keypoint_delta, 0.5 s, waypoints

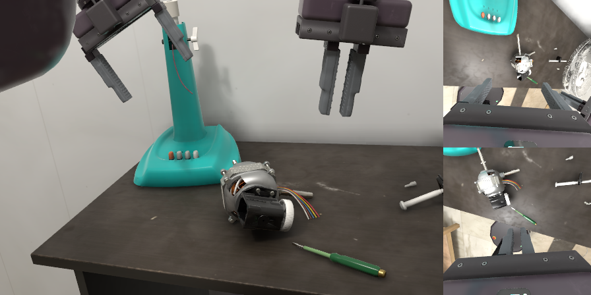R 113 177 535, -20 98 -1, 98 20 -4, 13. L -114 147 671, 45 88 -11, 88 -46 -8, 100. Camera 1127, -4 37 93, 99 11 0

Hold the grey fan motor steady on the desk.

R443573564473489484470497497 L526647482542425525586483477
